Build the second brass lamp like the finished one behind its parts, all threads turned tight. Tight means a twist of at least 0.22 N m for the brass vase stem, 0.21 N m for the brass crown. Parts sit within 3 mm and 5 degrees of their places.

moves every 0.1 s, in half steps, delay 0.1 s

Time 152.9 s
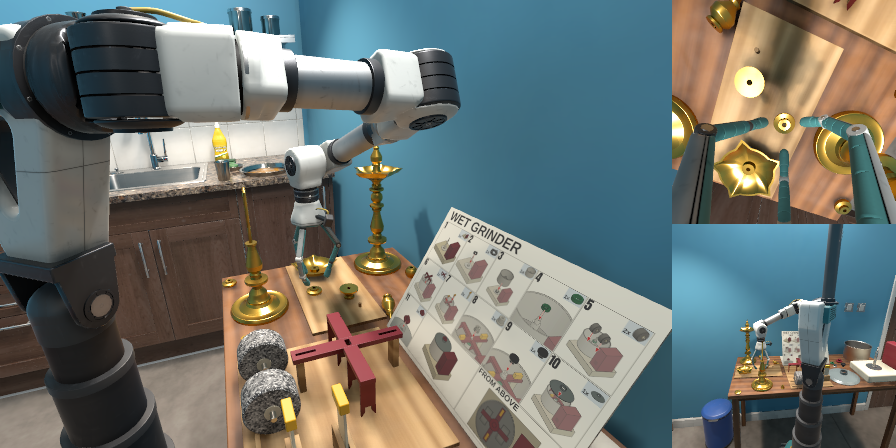C520 R479612460500600500401500483056t500466699i530517699m470517700e530502398

R499498498
hold
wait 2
R496522498t500502500i498499500m502498500
R496546498500502500500t500503500i496498499m504497499
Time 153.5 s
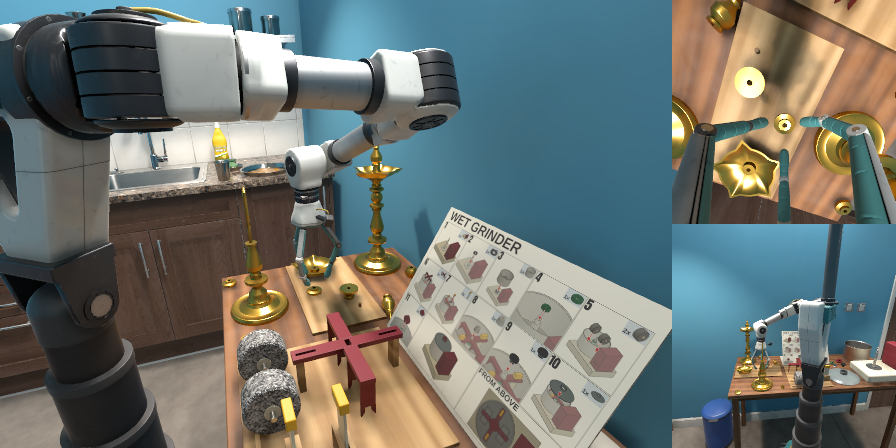C520 R479612460500600500401500483056t500466699i530517699m470517700e530502398

R495560497t500508498i489494497m511493497
R497550500t500501500i498499500m502499500
R499532498t500498501i503501501m497502501
Ri505503502
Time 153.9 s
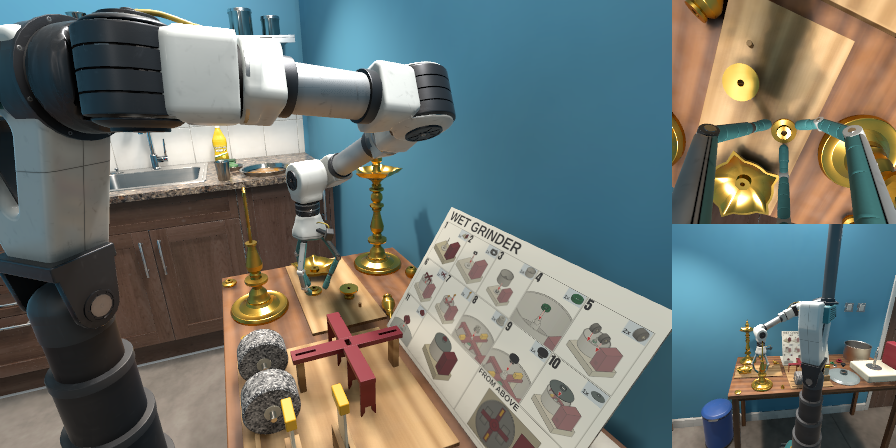C520 R479621460500600500401500484043t500470699i524514698m476513699e529506400

hold
Rt500502500i498499500m502499500
Rt500505500i496497500m504498500
Rt500505500i496497500
